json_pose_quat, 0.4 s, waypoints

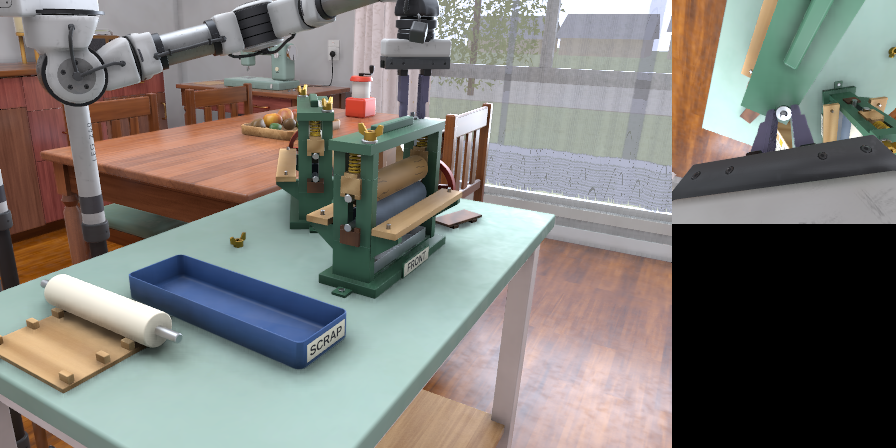R 838 114 1091, 1 0 -100, -92 -39 -1, 20. Base. Camera 965 -887 1229, -24 91 -33, 97 26 1
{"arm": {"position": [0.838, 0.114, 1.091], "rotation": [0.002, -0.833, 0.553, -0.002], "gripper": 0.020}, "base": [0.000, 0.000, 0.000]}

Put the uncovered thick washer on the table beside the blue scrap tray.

{"arm": {"position": [0.833, 0.109, 1.123], "rotation": [0.000, -0.824, 0.567, 0.002], "gripper": 0.000}}
